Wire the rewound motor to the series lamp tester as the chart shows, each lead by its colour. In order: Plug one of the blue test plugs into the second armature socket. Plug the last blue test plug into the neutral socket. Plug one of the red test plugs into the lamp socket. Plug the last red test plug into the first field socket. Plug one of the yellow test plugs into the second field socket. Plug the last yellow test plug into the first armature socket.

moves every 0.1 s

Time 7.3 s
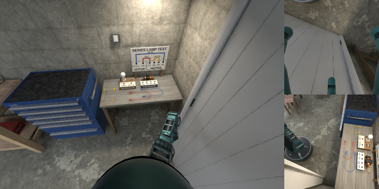C547 R550710327500600500502500600148t500416653i573542653m427542653e522632289

hold
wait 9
R498503498502498501500t500506500i495497500m505497500
R495506494504494503500t500512500i490494500m510494500
R490509487507489505500t500511500i490494500m510494500
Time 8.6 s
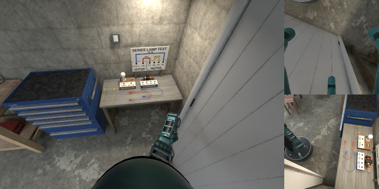C547 R549711326498600503498497600138t500422653i567539653m433539653e521634286

R484510481510485507500t500509500i491495500m509495500
R478509474511482509500t500506500i491495500m509495500
R473507469512480510500t500505500i491495500m509495500
R470502466511480511500t500505500i491495500m509495500
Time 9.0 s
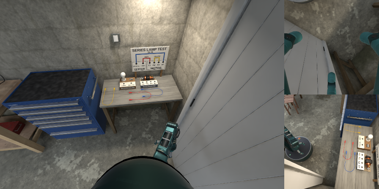C547 R540715317483597516475480595113t500433653i555532653m445532653e513643268

R468498465509481511500t500507500i491495500m509495500
R468494466507483510500t500508500i490494500m510494500
R469492467506484510500t500508500i490494500m510494500
R472491470505485509500t500508500i490494498m510494498
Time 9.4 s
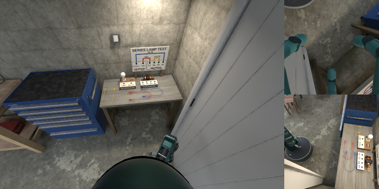C547 R526713303464591520456464582090t500442653i544525653m456525653e503647250

R476491474503488508500t500508499i490494492m510494492
R483493482501492506500t500508500i490494488m510494488
R490496489501495504500t500509499i489494487m511494487
R495498495500497502500t500512493i490494491m510494491
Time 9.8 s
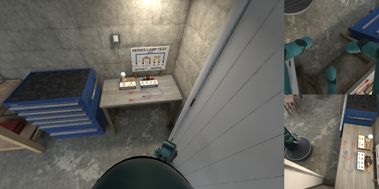C547 R518709294454587518448457574061t500452652i530517641m470517641e498647243

Rt500512489i491495496m509495496
R500500500t500512486i492496498m508496498
Rt500511490
Rt500509495
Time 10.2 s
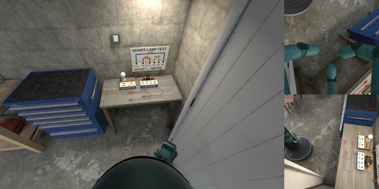C547 R518709294453587517448457574035t500469638i520512637m480512636e498647243

Rt500506499
Rt500505500
Rt500504500
Rt500501498i495497497m505497497
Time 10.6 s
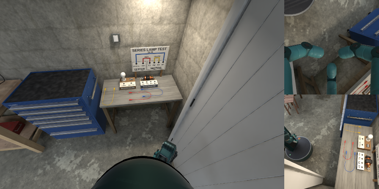C547 R518709294453587517448457574029t500476637i519511636m481511636e498647243

Rt500501499i498499499m502499499 B503500500
Rt500501501i501500501m499500501 B509500501
Rt500501501 B517500502
R500501502500500500500 B524500502
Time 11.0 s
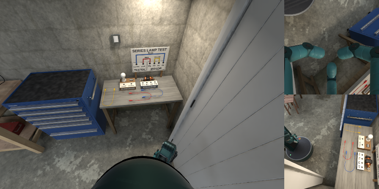C547 R518709294453587517448457574026t500478637i518511636m482510636e498647244

R500501503 B531500502
B537500503
B543500504
B548500505
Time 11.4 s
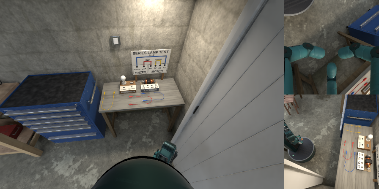C547 R518709294453587517448457574027t500478636i519511636m481511636e498647243

B554500505
B559500505
B563500506
B566501506
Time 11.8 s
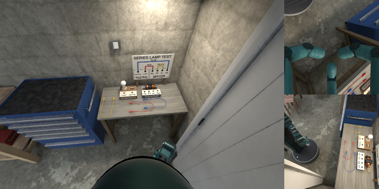C547 R518709294453587517448457574027t500478636i519511636m481511636e498647243

B569501506
B572500505
B574500505
B574501507
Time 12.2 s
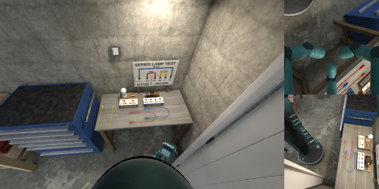C547 R518709294453587517448457574027t500478636i519511636m481511636e498647243

B574501507
B575500505
B574500504
B572500506
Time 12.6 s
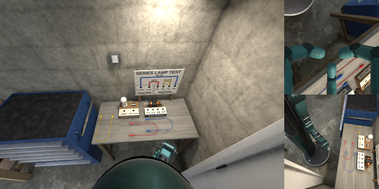C547 R518709294453587517448457574027t500478636i519511636m481511636e498647243

B569501507
B567501506
B563500505
B559500503
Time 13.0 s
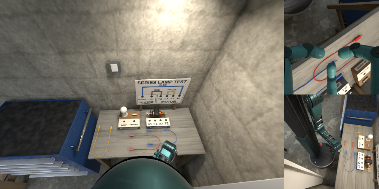C547 R518709293453587517448457574027t500478636i519511636m481511636e498647242

B554500505
B549500505
B543500504
B537500503
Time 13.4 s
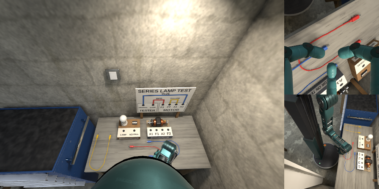C547 R518709293453587517448457574027t500478636i519511636m481511636e498647242

B531500503
B524500502
B517500502
B510500501
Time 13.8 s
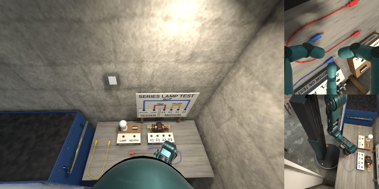C547 R518709293453587517448457574027t500478636i519511636m481511636e498647242

hold
hold
R502503499499500501500
R504507501498500502500
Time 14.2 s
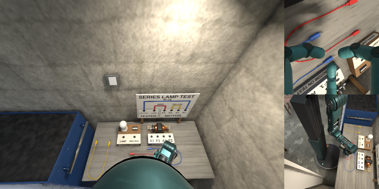C547 R518710294453587517448457574027t500478636i519511636m481511636e498647244

R508512504495501504500
R511517505492502505500
R514522505489503507500
R515524504488503508500
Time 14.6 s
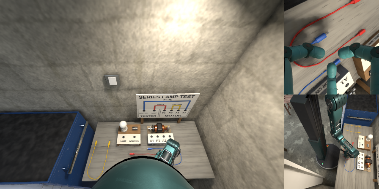C547 R522717295446584509453462580027t500478636i519511636m481511636e505646253

R514523503489503507500
R511520501491502505500
R507515500494501503500
R503510500497501502500
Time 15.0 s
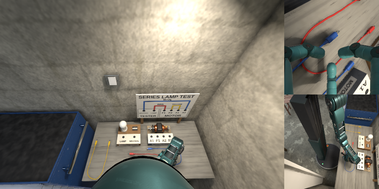C547 R526725295439579500459468586027t500478636i519511636m481511636e516643266

R501505500
hold
hold
hold
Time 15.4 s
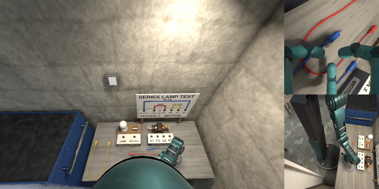C547 R527726296438579500460469586027t500478636i519511636m481511636e518642267

hold
hold
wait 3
R495500498499500500500
R490500496
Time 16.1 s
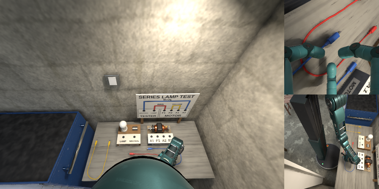C547 R525726295439579499460469586027t500478636i519511636m481511636e517642267

R484503493
R482505492500501500500
R486506494
R493507497
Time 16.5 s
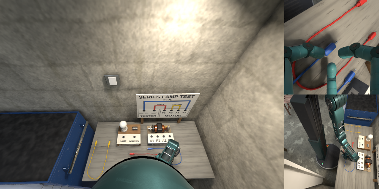C547 R520728293439579500461470587027t500478636i519511636m481511636e513644263

R498510498
R500513500t500503500i498499500m502499500
R501511500t500505500i496497500m504497500
R501506501t500505500
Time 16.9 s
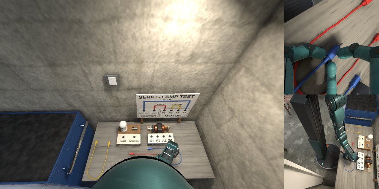C547 R519733292438579499461470587021t500481636i516509637m484509637e515643265

R500504501t500504500i496497500m504497500
Rt500504500i496497500m504497500
R499504502t500504500i496497500m504498500
Rt500504500i495497500m504497500
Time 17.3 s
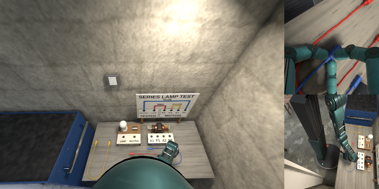C547 R520733292439579499461470587011t500485636i511507637m489507636e515643266

Rt500504500i495497500m504498500
R499503501t500504500i495497500m504498500
Rt500502500i500500499m499500500
Rt500502498i496498497m504498497
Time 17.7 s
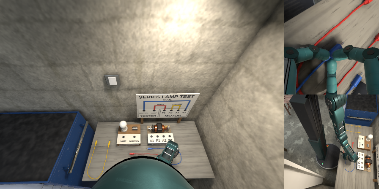C547 R520733293439579500461470587007t500487637i510506637m490506637e515643266

Rt500504497i494497496m506497496
hold
R499500501i494497497m507496496
R498497500t500505497m507496495
